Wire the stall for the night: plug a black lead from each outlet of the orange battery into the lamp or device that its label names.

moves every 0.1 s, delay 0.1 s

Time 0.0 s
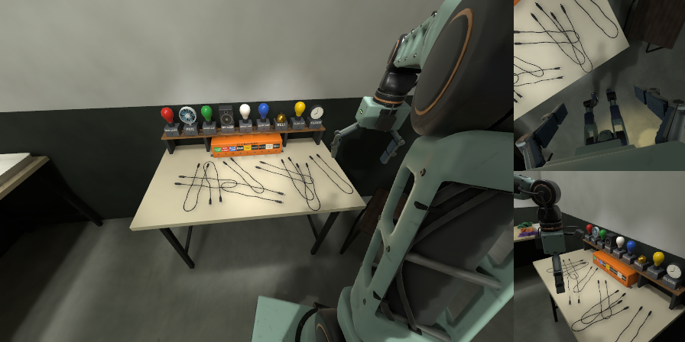C543 R579587358500600500599500483138e541507280

hold
B503499502
B511497507
B522494513
B534490519
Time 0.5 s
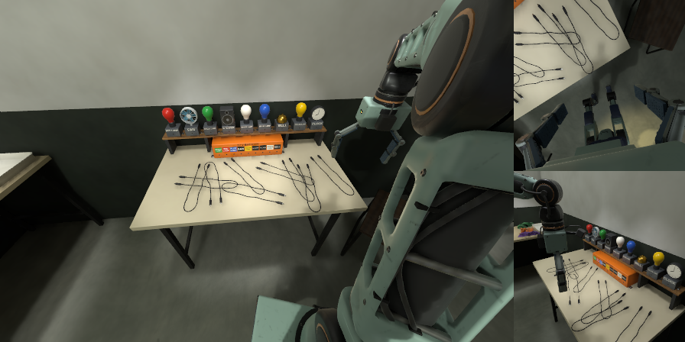C543 R579587359500600501599500483138e541507279

B544488525
B551486530
B557485534
B561484536
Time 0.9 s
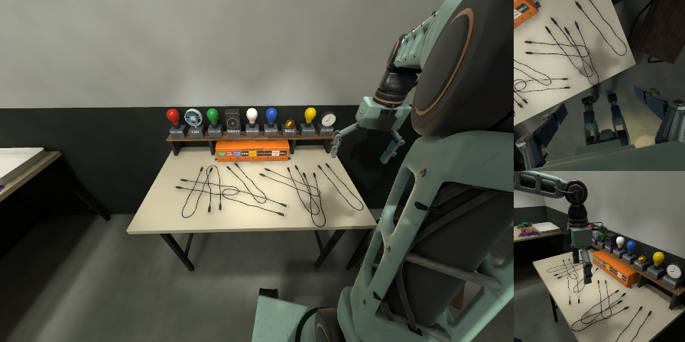C543 R579587358500600501599500483138e540507277

B563484536
B562484536
B560484535
B555485533
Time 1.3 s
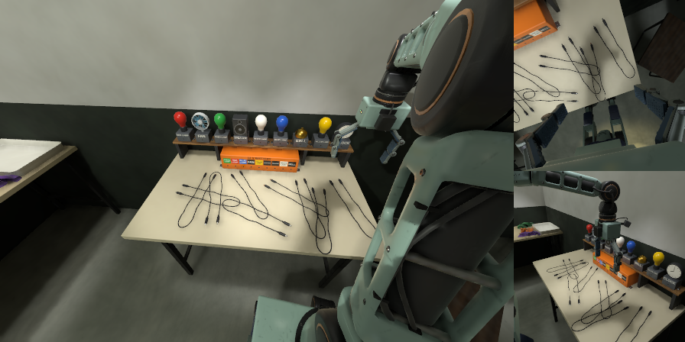C544 R579587358500600500599500483138e540507276

B549487529
B541489524
B531491519
B521494513
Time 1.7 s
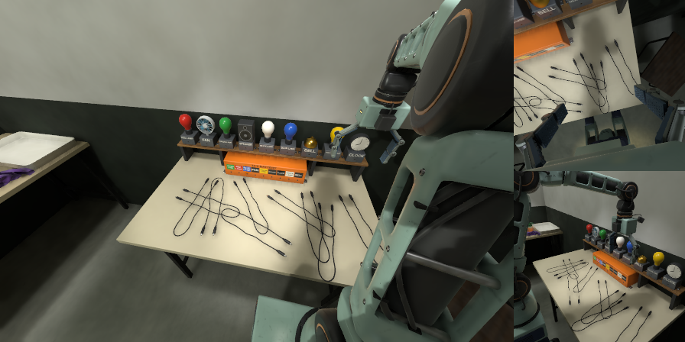C544 R579588358500600500599500483138e540507278

B510497506
hold
hold
hold
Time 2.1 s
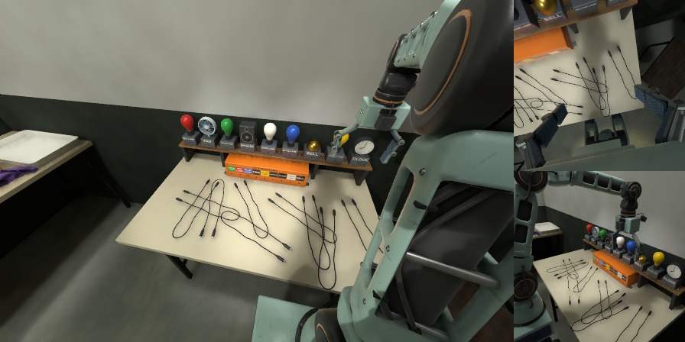C543 R579587358500600500599500483138e541507280

hold
hold
hold
R499508503501499500460
R497519508502497500460
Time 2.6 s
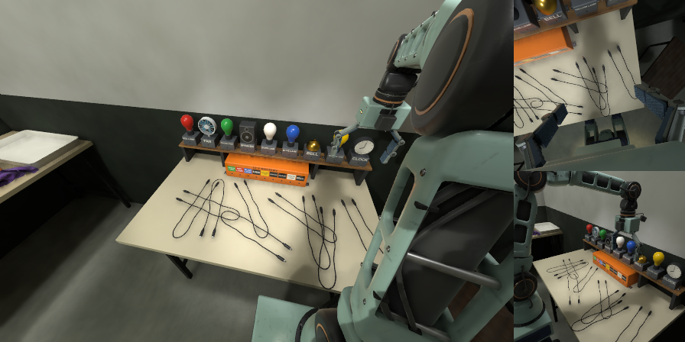C543 R579588359500600501599500483138e541507280

R495535514503496499460
R493549520504496499500
R492557523505496499500
R491560524505496499500
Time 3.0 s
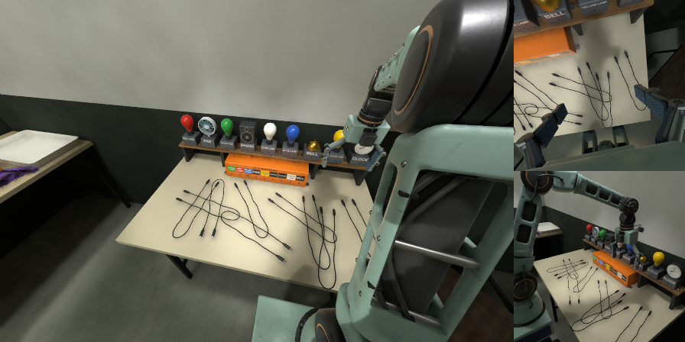C543 R577602364501600504599500488138e540509285

R492561524505496500460
R492562525505495500460
R492562524505495499460
R492559523505496499460
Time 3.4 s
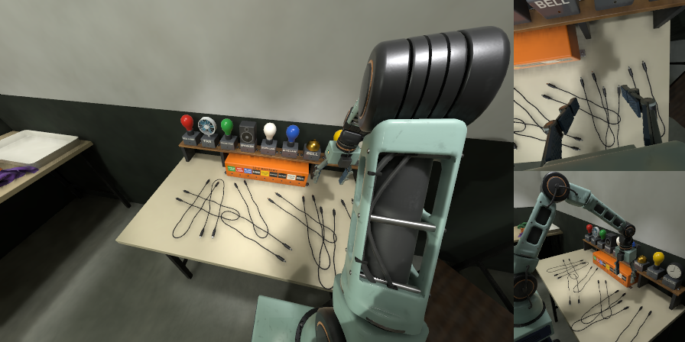C544 R572632376500599511600500496087e540516298

R493553519505496500460
R495543514504497500460
R498530507503498500500e503514515
R499519503
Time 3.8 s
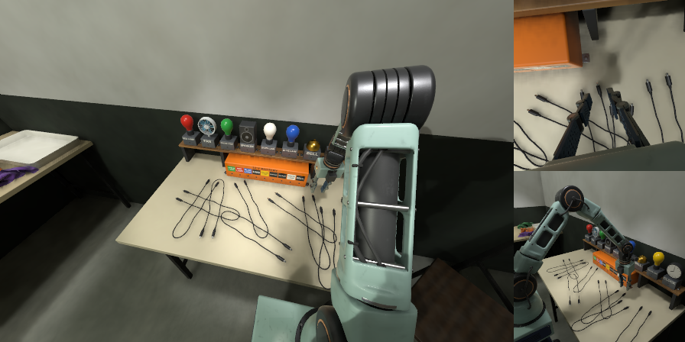C544 R569654383500599516600500501029e543526311

R500509500
hold
hold
hold
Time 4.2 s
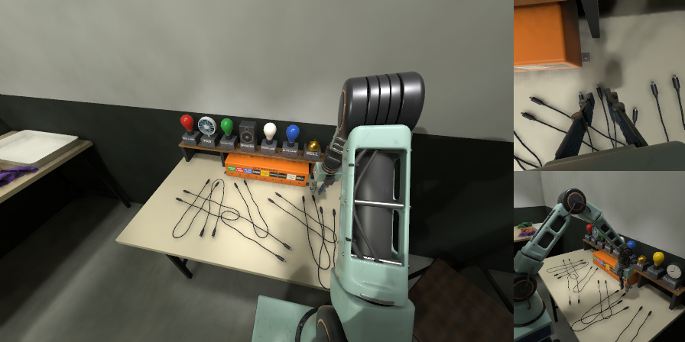C543 R569657384500599517600500501026e543528314

hold
R500501500
R500508500
R501515499
R501518499
R500518499501500500500
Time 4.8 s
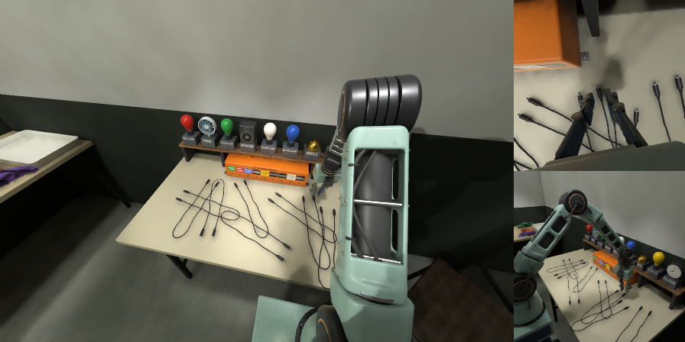C544 R569661384500599517600500501026e544530315

R499514500
R500510500
R500506500
R500503500
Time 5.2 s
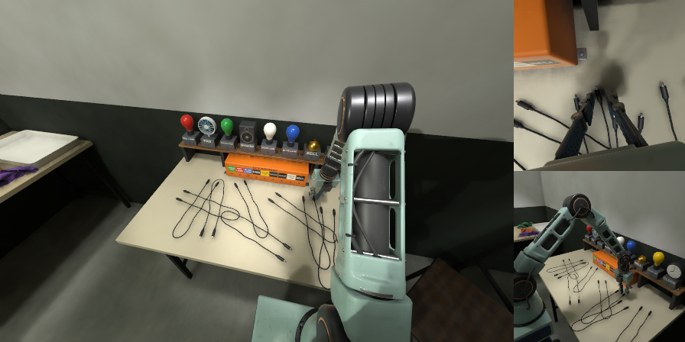C543 R569667383500598518600500502026e546533318

hold
R500502499
R500503499
hold
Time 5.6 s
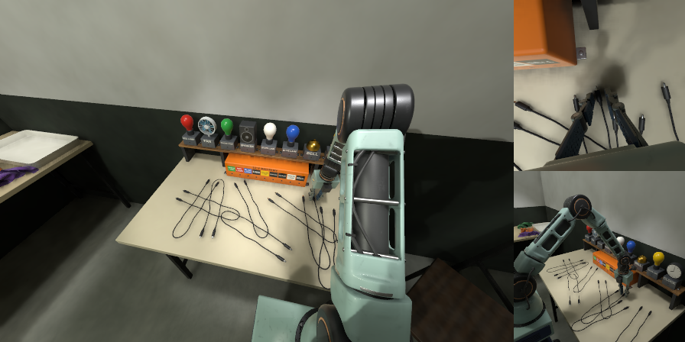C543 R569668384500598518600500501026e546533318

R500504500
hold
R500503500
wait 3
R500504500500500500490
R500504500500500500490
R500504500500500500490
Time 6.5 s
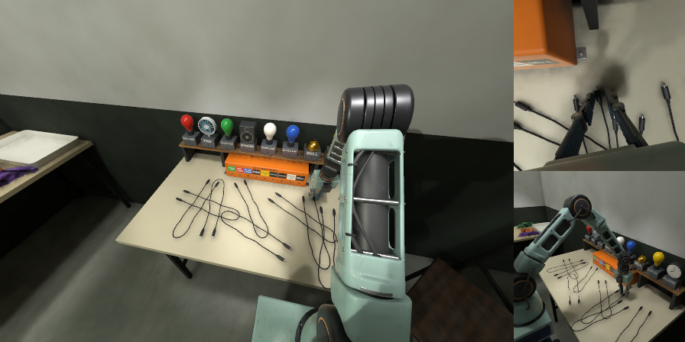C543 R569668384500598518600500501026e546533318

R500504499499500500490
R500503499499500500492
R500503500500500500488
hold
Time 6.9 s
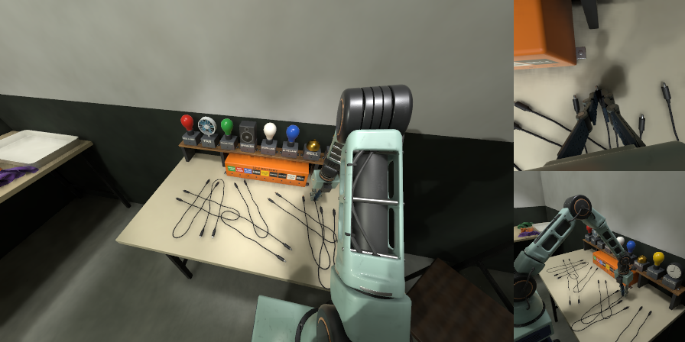C543 R569668384500598517600500501011e546533318

hold
hold
hold
R499495500
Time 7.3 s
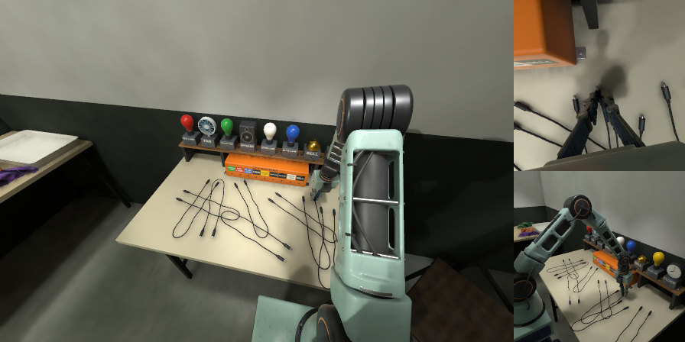C543 R569668384500598518600500501010e546533318

R496486500500501500500
R482478503500502500500
R465477506500503500500
R451485509500504499500
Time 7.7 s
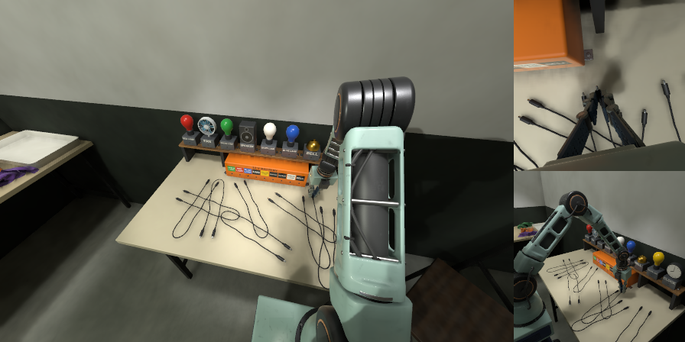C543 R563661384500598518600500499010e542530316

R442494510499504500500
R439498511500505500500
R439499511500505500500
R440499511500504500500
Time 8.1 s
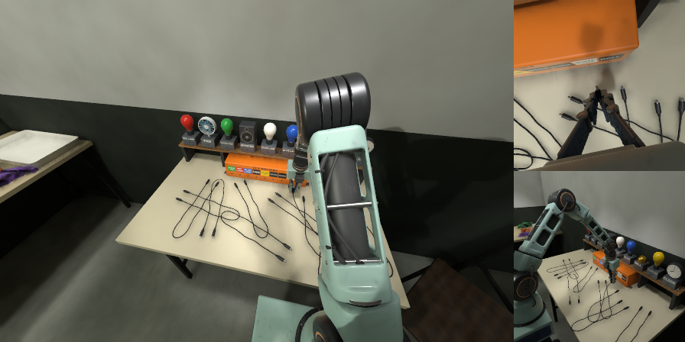C544 R538659388502598517600500492010e526529313

R440500512500504500500
R441501514501504501500e462515499
R447503517501504501500e466519502
R462508522500504500500e477523510
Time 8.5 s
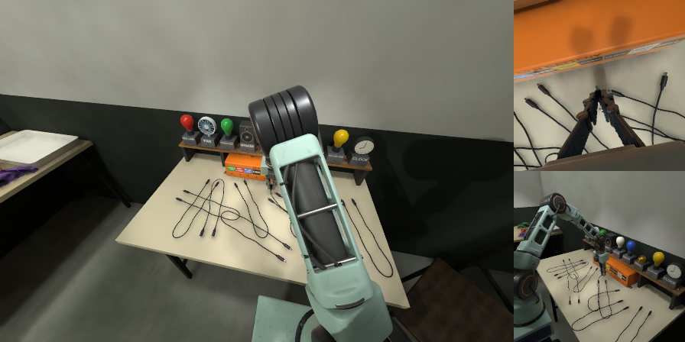C543 R512659393502598517599500486010e509534313

R480512525500503500500
R494511521
R501507514
R502503507
